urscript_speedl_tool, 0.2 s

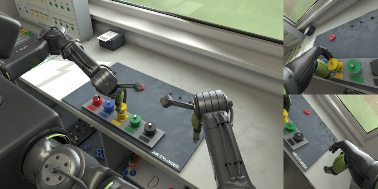R 156 551 474, -1 100 -1, 30 1 96, 58, tips 15 10 124, 24 83 125, 6 83 125, -10 40 66, -21 40 59. L -97 623 666, -1 100 -1, -13 -1 -99, 37, tips 15 -20 124, 24 -73 125, 6 -72 125, -10 -42 56, -22 -42 51. Base. Camera 709, -2 65 76, 100 2 0

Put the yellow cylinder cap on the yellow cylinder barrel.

speedl(in_tool([0.000, 0.000, 0.000, 0.00, 0.00, 0.00]), a=5) # right
rq_move(100) # right
set_thumb([0.000, 0.000, 0.000]) # right
set_index([0.000, 0.000, 0.000]) # right
set_middle([0.000, 0.000, 0.000]) # right
set_ring([0.000, 0.000, 0.000]) # right
set_little([0.000, 0.000, 0.000]) # right
speedl(in_tool([0.003, -0.001, 0.014, -0.04, 0.04, 0.00]), a=5) # left
rq_move(194) # left
set_thumb([0.000, 0.000, 0.000]) # left
set_index([0.000, 0.000, 0.000]) # left
set_middle([0.000, 0.000, 0.000]) # left
set_ring([0.000, 0.000, 0.000]) # left
set_little([0.000, 0.000, 0.000]) # left
set_base([0.000, 0.000, 0.00])
